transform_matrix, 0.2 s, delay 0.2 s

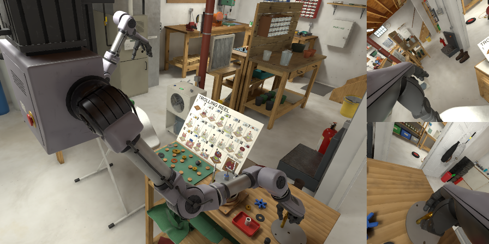R 551 -581 49, 0 0 -100, 66 -75 0, 20, tips 15 29 124, 22 64 125, 5 65 125, -11 40 66, -27 38 60. L 592 425 415, 0 0 -100, -100 0 0, 96, tips 15 12 123, 26 -105 124, 5 -106 125, -16 -106 122, -40 -102 103. Base. Camera -192 -715 805, 62 60 -51, 73 -68 7
right matrix: 0.750 0.661 -0.002 0.551 0.661 -0.750 -0.002 -0.581 -0.003 0.000 -1.000 0.049; gripper: 0.020; thumb: 0.015 0.029 0.124; index: 0.022 0.064 0.125; middle: 0.005 0.065 0.125; ring: -0.011 0.040 0.066; little: -0.027 0.038 0.060
left matrix: 0.000 -1.000 0.000 0.592 -1.000 0.000 0.001 0.425 -0.001 0.000 -1.000 0.415; gripper: 0.096; thumb: 0.015 0.012 0.123; index: 0.026 -0.105 0.124; middle: 0.005 -0.106 0.125; ring: -0.016 -0.106 0.122; little: -0.040 -0.102 0.103
base: 0.000 0.000 0.000

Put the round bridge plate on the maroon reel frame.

right matrix: 0.751 0.661 0.000 0.550 0.661 -0.751 -0.005 -0.581 -0.003 0.004 -1.000 0.013; thumb: 0.015 0.030 0.124; index: 0.022 0.064 0.126; little: -0.027 0.037 0.059
left matrix: 0.000 -1.000 0.000 0.592 -1.000 0.000 0.000 0.425 0.000 0.000 -1.000 0.415
